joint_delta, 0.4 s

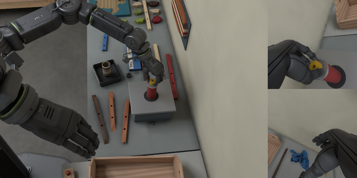R joints 163 19 -147 56 -38 81 -165, 522 -222 669, 0 0 -100, 100 0 0, 81, tips 13 -10 103, 18 89 104, 3 90 105, -11 90 102, -24 88 86. L joints 99 51 -109 74 104 -43 -8, 647 300 217, 0 0 -100, -89 45 0, 15, tips 20 -26 103, 21 -55 105, 2 -52 105, -10 -50 102, -24 -51 92. Torso joints 778. Base. Camera 678 -447 1147, -9 60 -80, 99 15 0

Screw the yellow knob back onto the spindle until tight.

R498498500498500500500500 L503500494505486505528487t494467483i495522490m502511495r500500500l500500500 B500500500
